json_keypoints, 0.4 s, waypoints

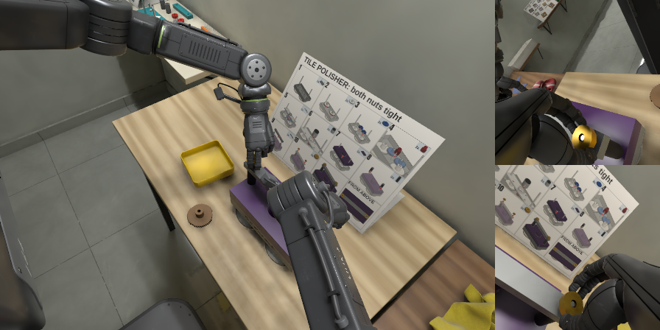R 502 -98 173, -3 0 -100, 100 -8 -3, 26, tips 12 20 105, 20 58 105, 5 58 106, -8 36 48, -18 35 43. L 500 114 173, 4 0 -100, 51 86 2, 26, tips 14 -20 104, 21 -59 105, 6 -58 105, -9 -36 47, -18 -35 43. Base. Camera 213 -239 724, 38 49 -79, 80 -60 0
{"right": {"points": [506.2, -97.4, 293.3, 479.5, -95.7, 174.1, 525.3, -99.5, 172.7], "thumb": [12.0, 19.6, 104.6], "index": [19.7, 58.3, 105.3], "middle": [5.0, 58.1, 105.7], "ring": [-8.0, 35.5, 47.7], "little": [-18.5, 35.4, 43.1]}, "left": {"points": [495.2, 113.6, 292.4, 511.3, 133.2, 173.0, 487.9, 94.1, 172.1], "thumb": [14.2, -20.2, 104.2], "index": [20.5, -58.8, 105.1], "middle": [5.6, -57.9, 105.0], "ring": [-8.5, -36.1, 46.9], "little": [-18.3, -35.3, 42.8]}, "base": [0.0, 0.0, 0.000]}

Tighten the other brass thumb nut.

{"right": {"points": [505.7, -97.1, 293.4, 479.8, -117.3, 174.5, 521.1, -77.9, 172.5], "thumb": [12.3, 13.6, 104.6], "index": [19.7, 62.4, 105.3], "middle": [5.0, 64.4, 105.7], "ring": [-7.7, 34.4, 49.8], "little": [-18.0, 34.4, 46.0]}, "left": {"points": [492.2, 114.4, 292.4, 488.3, 142.5, 172.3, 507.2, 88.0, 172.8], "thumb": [13.2, -14.1, 104.2], "index": [20.1, -65.1, 105.1], "middle": [5.8, -64.9, 105.1], "ring": [-8.5, -35.1, 49.9], "little": [-18.3, -34.3, 45.3]}, "base": [-0.2, 0.0, 0.000]}
